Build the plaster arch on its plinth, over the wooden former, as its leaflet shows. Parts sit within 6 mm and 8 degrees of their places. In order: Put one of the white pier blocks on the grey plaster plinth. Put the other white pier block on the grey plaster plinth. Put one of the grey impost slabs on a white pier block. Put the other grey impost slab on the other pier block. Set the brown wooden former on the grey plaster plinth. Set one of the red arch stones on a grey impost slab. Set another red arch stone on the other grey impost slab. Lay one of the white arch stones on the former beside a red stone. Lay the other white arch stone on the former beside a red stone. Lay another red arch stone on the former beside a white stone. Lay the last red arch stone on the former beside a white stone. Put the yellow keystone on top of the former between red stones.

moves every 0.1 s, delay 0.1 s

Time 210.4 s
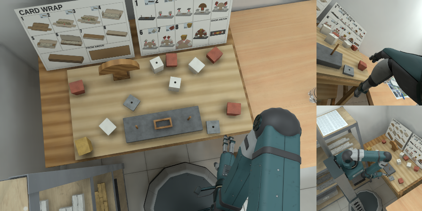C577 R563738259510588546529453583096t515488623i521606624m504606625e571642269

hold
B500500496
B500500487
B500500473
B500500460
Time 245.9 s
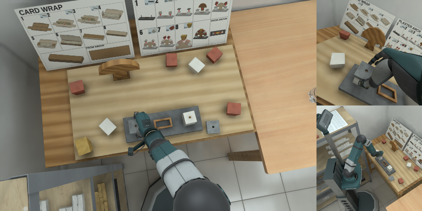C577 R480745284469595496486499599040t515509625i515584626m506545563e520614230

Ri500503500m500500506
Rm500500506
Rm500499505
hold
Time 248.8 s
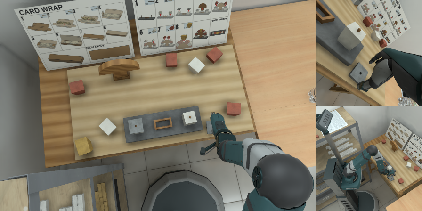C577 R563758286516599502490500599050t515502625i515591626m506544574e559618242

hold
hold
R500506500t500504500i500496500
R500513500
R500517501t500504500i500496500
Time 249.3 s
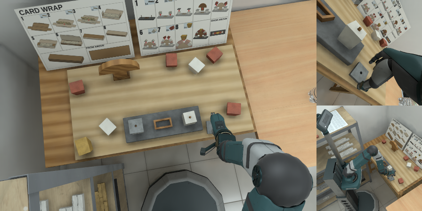C577 R563759286516599502490500599048t515504625i515589626m506544574e559619243

R500516500t500504500i500496500
R500512499t500504500i500496500
R500508500i500496500
R500504500t500503500i500496500
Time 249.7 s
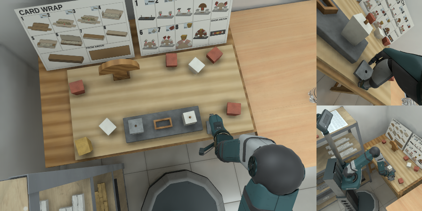C577 R563765286516599502490500599041t515509625i515585626m506544574e560625247

Rt500503500i500496500
Ri500495500
Rt500504500
Ri500495500
R501502500500501501500i500495500
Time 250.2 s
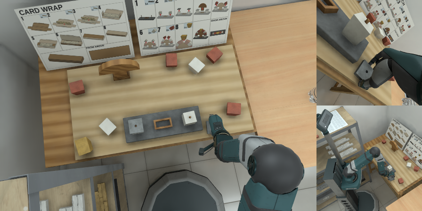C577 R563766287516599502490500599038t515509625i514581626m506544574e560626247

R501502500500505503500
R502501500499509506500i501494500
R502501500499510507500t502501500i501498500
R502502500500510507500t502502500i501497500m500500498
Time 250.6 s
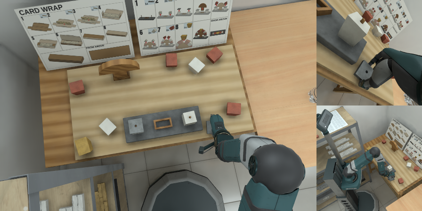C577 R563766287510599500498500600037t514510625i515579626m506544574e560626247

Rt501502500
Rm500500497
Rt501503500
hold
Rt501505500i500496500
Rt501510500i500491499m500500498
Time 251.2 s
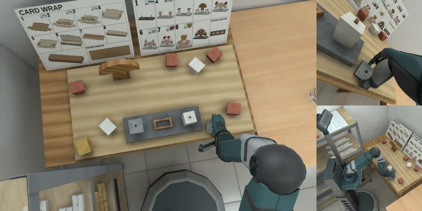C577 R563766287506600500505499600037t515509624i516578626m506544571e561626247

Rt502516499i501485498m500500497
Rt502517498i501484497m500500497
R501499499t501518498i501483497m500500497
R500488500t501518498m500500497
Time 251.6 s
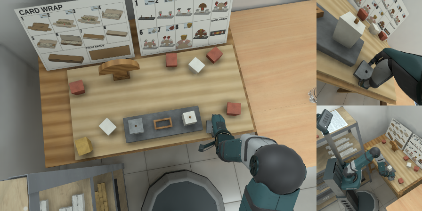C577 R563766287506600500505500600035t515511624i515577626m506544568e561626247

R497473501m500500497
R487458503500497500500
R477451506500494500500m500501498
R467452509500492500500
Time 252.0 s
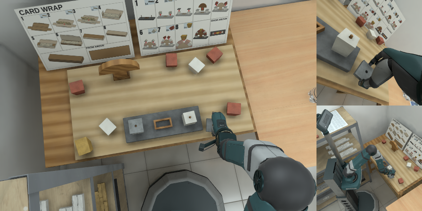C577 R559753288506600500502500600035t515511624i514577625m506544565e559617240

R460459510500490500500
R456473512500489500500
R455488512500490500500
R465501510500492501500
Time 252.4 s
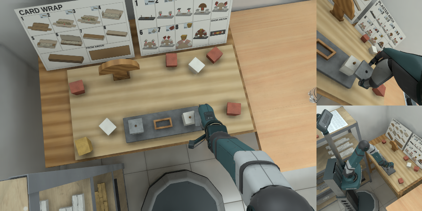C577 R543738292506600502487499599035t515511624i514577625m506545564e550605229

R477508506500495500500
R488507502
hold
hold
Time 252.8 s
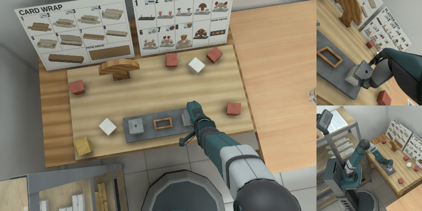C577 R535740294506600502481500598035t515511624i514577625m506545564e546607231

hold
R499503500500499500500
R499506499500498499500
R499508499500498499500t500517498m500500499
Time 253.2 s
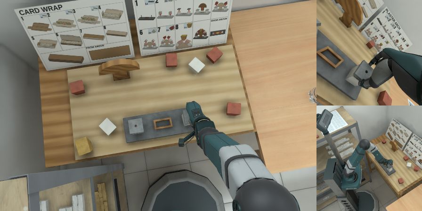C577 R535741294506600502480499598035t515511624i514577625m506545564e545607231

R500507500
R500507500
R500506500
hold
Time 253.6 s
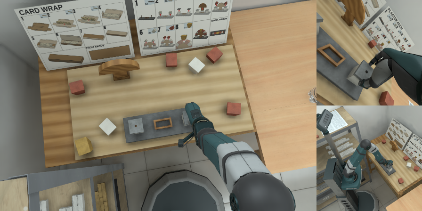C577 R535744294507600502479500598035t515511624i514577625m506545563e545609233

R500501500
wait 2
Rt500513499i502487498
Rt500504500i501496500
Rt500499500i500501500
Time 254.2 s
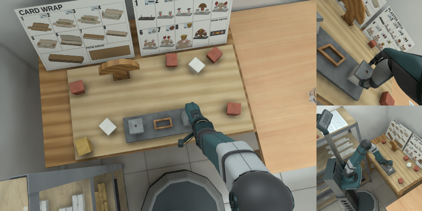C577 R535745294507600502479500598035t514511624i514577625m506545563e545610234

Rt500497500i499503500
Rt500495500i499505500
Rt500492500i500511500m500499505
Rt501496500i501509500m500498507
Rt501500500i501505500m500498508
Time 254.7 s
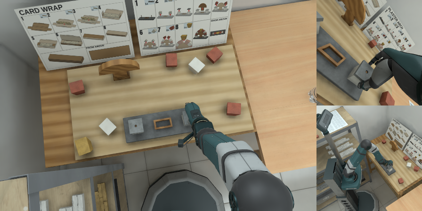C577 R535745294507600502479500598048t514503624i514588626m506544567e545610234

Ri501500500m500500506
Rm500501504
Rm500501503
Rt500501500
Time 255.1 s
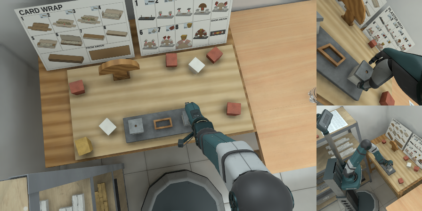C577 R535745294507600502479500598046t515505624i515588626m506544574e545610234

hold
R500498500
R500485500
R500472499
R500468499
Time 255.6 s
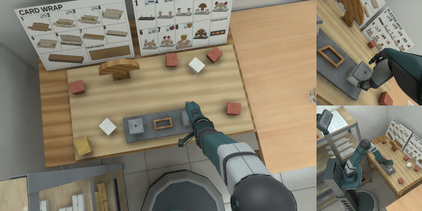C577 R535741294507600502479499598045t515506624i515588626m506544574e545608232

R500474500
R500486501
hold
hold
